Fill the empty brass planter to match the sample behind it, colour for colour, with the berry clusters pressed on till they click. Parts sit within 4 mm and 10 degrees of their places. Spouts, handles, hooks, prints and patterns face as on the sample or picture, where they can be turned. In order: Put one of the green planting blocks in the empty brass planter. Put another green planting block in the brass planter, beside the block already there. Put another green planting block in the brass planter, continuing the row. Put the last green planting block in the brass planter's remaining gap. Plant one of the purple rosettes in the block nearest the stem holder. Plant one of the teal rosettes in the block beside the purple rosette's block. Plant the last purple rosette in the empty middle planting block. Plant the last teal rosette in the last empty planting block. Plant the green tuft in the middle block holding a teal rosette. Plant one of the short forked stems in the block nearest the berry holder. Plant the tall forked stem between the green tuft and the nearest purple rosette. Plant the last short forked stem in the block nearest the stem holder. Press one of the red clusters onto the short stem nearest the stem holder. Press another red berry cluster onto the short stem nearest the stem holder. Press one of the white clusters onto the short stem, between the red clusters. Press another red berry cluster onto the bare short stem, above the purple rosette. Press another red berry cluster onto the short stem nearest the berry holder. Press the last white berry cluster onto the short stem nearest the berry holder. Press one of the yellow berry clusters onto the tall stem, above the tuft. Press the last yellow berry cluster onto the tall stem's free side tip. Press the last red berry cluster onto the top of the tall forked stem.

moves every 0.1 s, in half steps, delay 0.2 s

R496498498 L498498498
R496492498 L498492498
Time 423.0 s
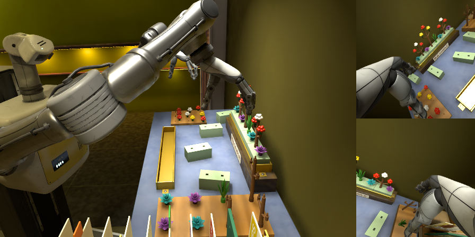C525 R531569416500600500596500473104t509490633i525612635m507613635r489613631e458540353 L501583550500600500404500527104t509510633i525388635m507387635r489387631e425595590

R498480498e502484504 L496478498e500480500
R498462500e502466504 L496462498e500464500
R496448500e502454504 L496448498e502452500
R494444498e502452506 L496444498e504448500
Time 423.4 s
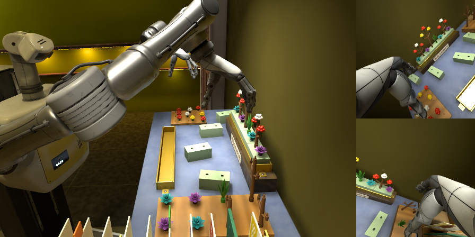C525 R531565416500600500596500473104t509490633i525612635m507613635r489613631e458536353 L501579550500600500404500527104t509510633i525388635m507387635r489387631e425591590

R496448498e502454506 L498446498e502448500
R498454498e502458504 L498452500e500454500
R498464498e504464502 L498464500e498464500
R498480498e504478500 L496480498e496480500
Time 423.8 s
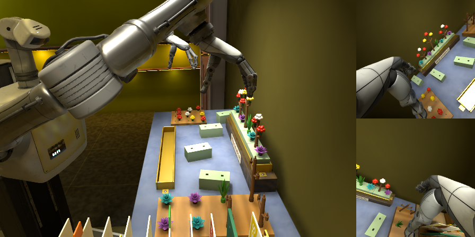C525 R530554416500600500596500473104t509490633i525612635m507613635r489613631e458525353 L501568550500600500404500527104t509510633i525388635m507387635r489387631e426580590

hold
hold
hold
hold
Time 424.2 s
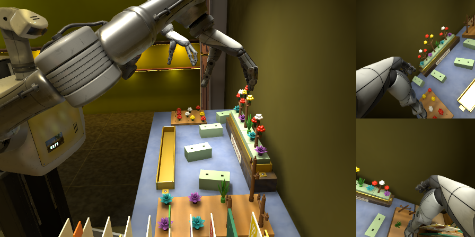C525 R531552416500600500596500473104t509490633i525612635m507613635r489613631e458523353 L501566550500600500404500527104t509510633i525388635m507387635r489387631e425578590

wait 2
Lr499517501
Lr499546491
Li501500500r500565460
Lr501546444
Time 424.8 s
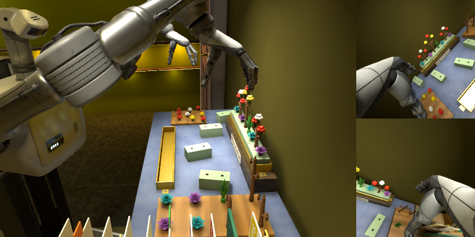C525 R531552416500600500596500473104t509490633i525612635m507613635r489613631e458522353 L501566550500600500404500527104t509510633i525388635m507387635r488399632e425578590

Lr502518455
hold
Lr500500494
L498498500t500497501i500502501m500501500
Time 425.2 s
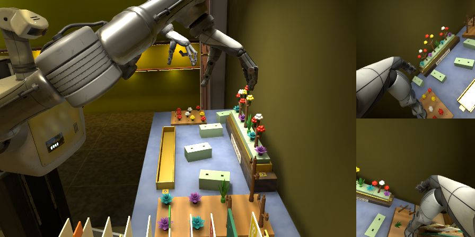C525 R531552416500600500596500473104t509490633i525612635m507613635r489613631e458522353 L501566550500600500404500527104t509510633i526388635m507387635r489457575e425578590

L506504500500504500500t501494501i500505501m500505500
L520512502500510500500t501491500i500508500m500508500
L538528506500518500500t502490500i500508499m500510500
L556546510500526500500t502491500i500506499m500510500
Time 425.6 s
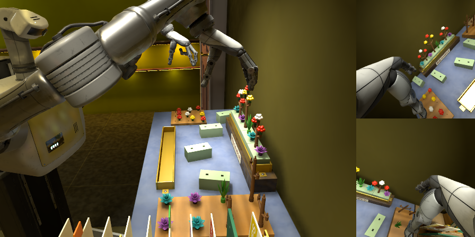C525 R531552416500600500596500473104t509490633i525612635m507613635r489613631e458522353 L502567550500600500404500528101t509507634i526391636m506389635r489457571e425578590

L566562510500532498500i500506499m500510500
L568572510500536498500t501496500m500505500
L566576510500536498500t501496500i500504500m500505500
R496498498 L564576510500536498500i500504500
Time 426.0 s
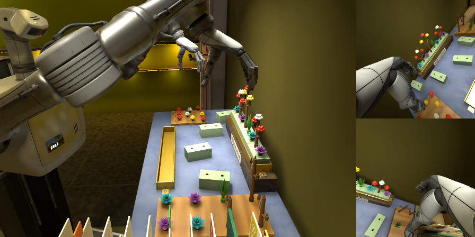C525 R531552416500600500596500473104t509490633i525612635m507613635r489613631e458522353 L513576552499600500410499544077t511495634i526401636m506403635r489457571e428579589

L562578510500536496500t500496500i500504500m500503500r500500499
L562578510500536496500t500501500i500501500m500501500r501500500
L564580510500536498500t500499500i500501500
L564578510502536498500
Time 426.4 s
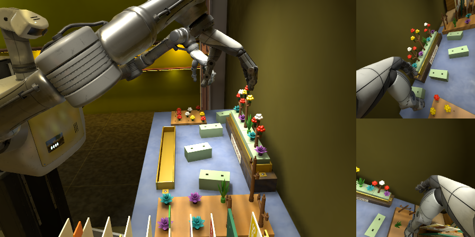C525 R531552416500600500596500473104t509490633i525612635m507613635r489613631e458522353 L529595554499600500428499569067t512491634i525407635m506408635r489457571e436581586

L562578510502536498500t500499500
L562578510500536498500r499500500
L564576510500536498500
L562572508500534498500
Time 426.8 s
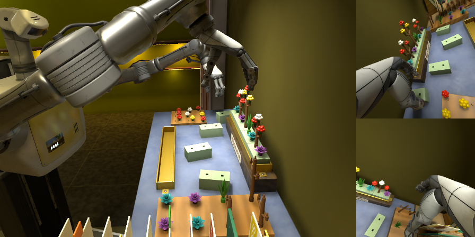C525 R531552416500600500596500473104t509490633i525612635m507613635r489613631e458522353 L543612557499600500448499585067t512491634i525408635m506408635r490457571e452586578

L554560506502530498500
L546548504502524498500
L530530502502516498500
L514516500502510498500
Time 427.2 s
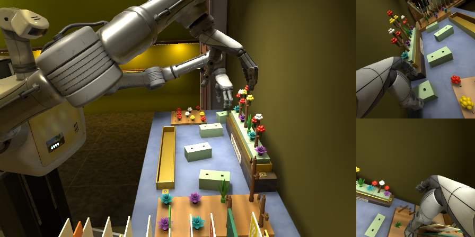C525 R531552416500600500596500473104t509490633i525612635m507613635r489613631e458522353 L556627559499600499469501595067t512491634i525408635m506408635r489457571e470588565

L504504500
L498500500
hold
hold
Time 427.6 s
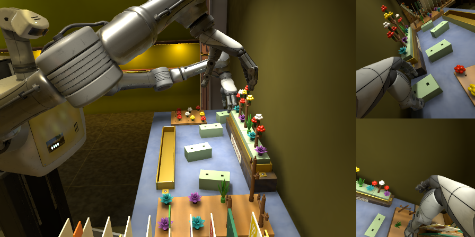C525 R531552416500600500596500473104t509490633i525612635m507613635r489613631e458522353 L559630560500600499475500597067t512491634i525408635m506408635r489457571e474588561

L498498498
hold
hold
hold
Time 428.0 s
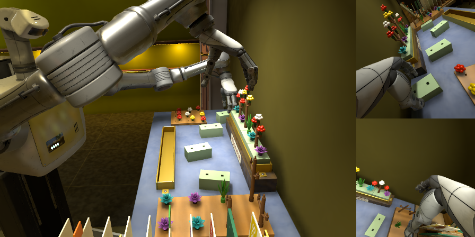C525 R531552416500600500596500473104t509490633i525612635m507613635r489613631e458522353 L560631560500600500475500597067t512491634i525408635m506408635r489457571e474588561

hold
L494496496
L492494496
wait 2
L496496498
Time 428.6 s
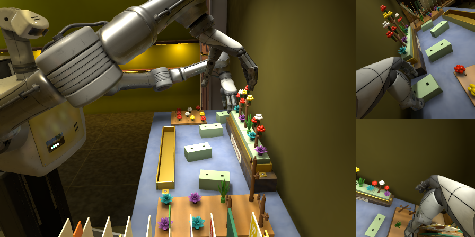C525 R531552416500600500596500473104t509490633i525612635m507613635r489613631e458522353 L559630560500600500475500597067t512491634i525408635m506408635r489457571e474588561

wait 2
L496504496
L498514496
L498526496
L498532496
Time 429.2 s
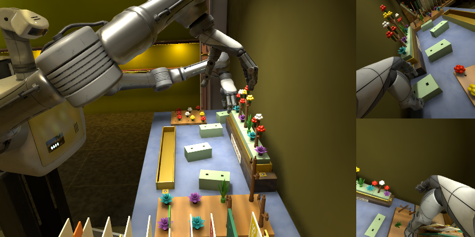C525 R531552416500600500596500473104t509490633i525612635m507613635r489613631e458522353 L559631560500600500475500597067t512491634i525408635m506408635r489457571e473588561

L498526496
L496516498
L496506498
hold
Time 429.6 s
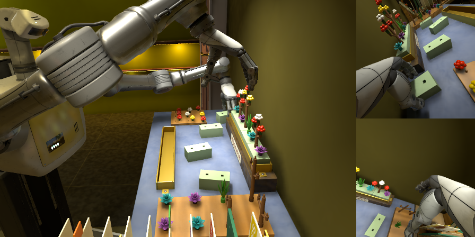C525 R531552416500600500596500473104t509490633i525612635m507613635r489613631e458522353 L559637559500600500475500597067t512491634i525408635m506408635r489457571e474591560

hold
Lt500499500i500502500m500501500
Lt501496500i500505500m500505500
Li500505500
Lt501496500i500505500m500505500
Lt501496500i500505500m500505500
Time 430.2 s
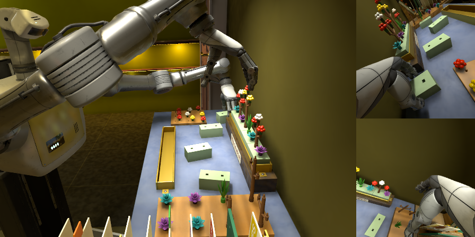C525 R531552416500600500596500473104t509490633i525612635m507613635r489613631e458522353 L559638559500600500475500597063t512489634i525410635m506409635r489457571e474591560

Lt501496500i500505500m500505500
Lt501496500i500505500m500505500
Lt501496500i500505500m501505500
Lt500501500i500499500m501505500
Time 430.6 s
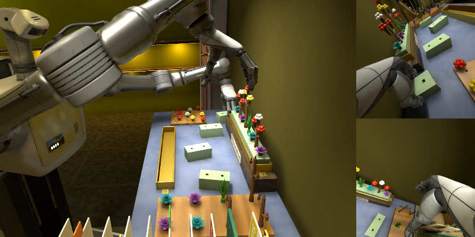C525 R531552416500600500596500473104t509490633i525612635m507613635r489613631e458522353 L559638559500600500475500597051t513484634i525417635m506416635r489457571e474591560

Lt500494499i500501499m500502499
Lt501486498i499505499m499504498r500500497
Lt502480497i499508499m499507498
Lt501483497m500508498r500500497
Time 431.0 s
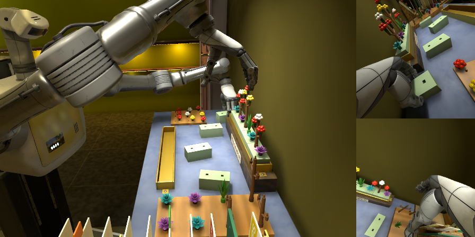C525 R531552416500600500596500473104t509490633i525612635m507613635r489613631e458522353 L559638559500600500475500597049t513484634i526419635m507419636r489457571e474591560

Lt501483498i500509499m500509498r500500497
Lt501483498r500500497
Lt501483498r500499497
Lt501482497r500499497
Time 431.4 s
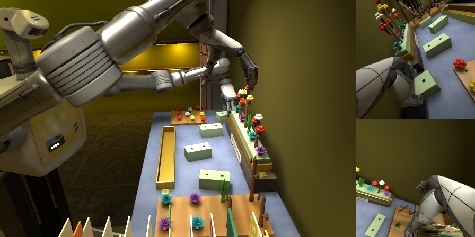C525 R531552416500600500596500473104t509490633i525612635m507613635r489613631e458522353 L559638559500600500475500597047t513481634i525419635m507419635r489457567e474591560

Lt501483497r500499497
L496494498t501483497r500499497
L496488498t501483497
L492478496t501483497r500499498
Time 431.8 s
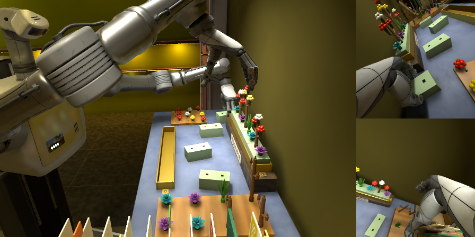C525 R531552416500600500596500473104t509490633i525612635m507613635r489613631e458522353 L559638559500600500475500597046t513482634i526419635m507419635r489456563e474591560

L488468492502496500500t501483497r500498499
L474450482500490498500t501483497
L458434472500484498500t501483497
L444426458500480500500t501483497
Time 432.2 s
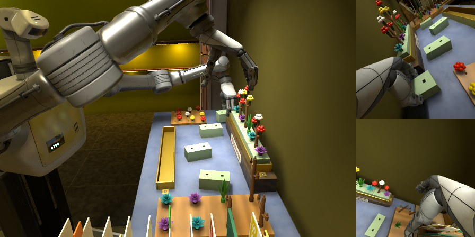C525 R531552416500600500596500473104t509490633i525612635m507613635r489613631e458522353 L558633558500600501473499596046t513482634i526419635m507419635r489454560e469591564

L438426444498478500500t501483497
L434434432498478500500t501483497
L434442426498478500500t501483497
L436452418498476502500t501483497
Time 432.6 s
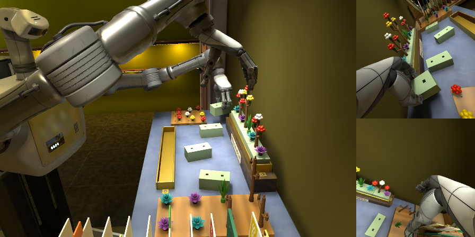C525 R530552416500600500596500473104t509490633i525612635m507613635r489613631e458522353 L547619549501600501459499591046t513482634i526419635m507419635r489453560e454590576

L438460412498476502500t501483497
L442470406496476500500t501483497
L444478404498476500500t501483497
L446486402498478500500t501483497
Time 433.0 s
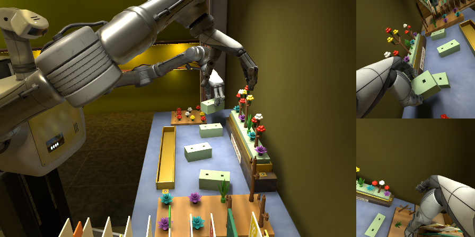C525 R531552416500600500596500473104t509490633i525612635m507613635r489613631e458522353 L536611534500600502446499584046t513482634i526419635m507419635r489453560e446588581

L450492400498478500500t501483497
L452498396498478500500t501483497
L456502396498476500500t501483497
L460506396498476500500t502483497
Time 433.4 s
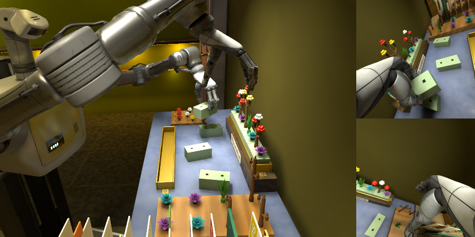C525 R531552416500600500596500473104t509490633i525612635m507613635r489613631e458522353 L525608514500600501433499574046t513482634i526419635m507419635r489453560e444588582

L464510394498478500500t502483497
L468514392498478500500t502483497
L472518392498476500500t502483497e582552430
L478520392498476500500t502483497e586558414
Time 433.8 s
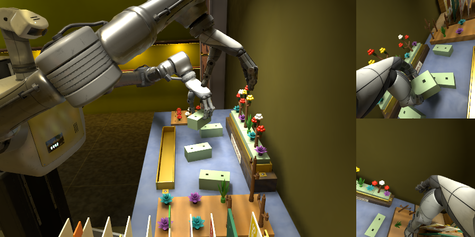C525 R531552416500600500596500473104t509490633i525612635m507613635r489613631e458522353 L517609492500600501421499561046t513482634i526419635m507419635r489453560e453589577

L482520392498478500500t502483497e586556400
L490522392498478500500t502483497
L498522392500478500500t502483497
L510520398500478500500t502483497
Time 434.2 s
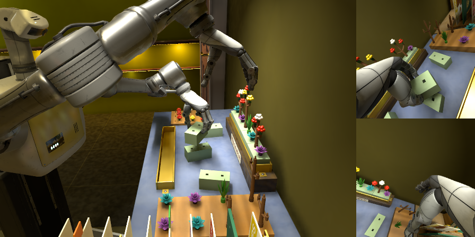C525 R531552416500600500596500473104t509490633i525612635m507613635r489613631e458522353 L513615466500600500411500545046t513482634i526419635m507419635r489453560e475602554

L520516404500480498500t502483497
L522510428500484498500t502483497e540500424
L518504454500490500500t502483497e528478462
L510500482t502483497e514478490
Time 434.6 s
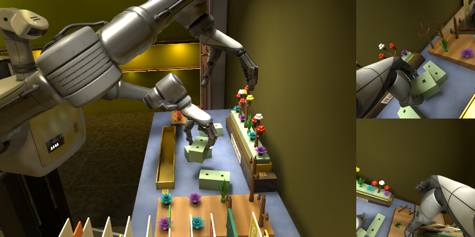C525 R531552416500600500596500473104t509490633i525612635m507613635r489613631e458522353 L515619448500600500405500532046t513482634i526419635m507419635r489453560e485607535

L502500496498498500500t502483497e504492500
L498498500t502483497
L496498500500500498500t502483497
Lt502483497
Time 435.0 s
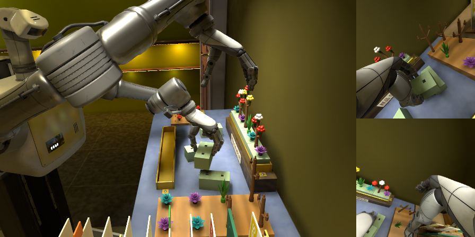C525 R531552416500600500596500473104t509490633i525612635m507613635r489613631e458522353 L518620442500600500404500527046t513482634i526419635m507419635r489453560e489604530

Lt502483497
hold
hold
L500498500
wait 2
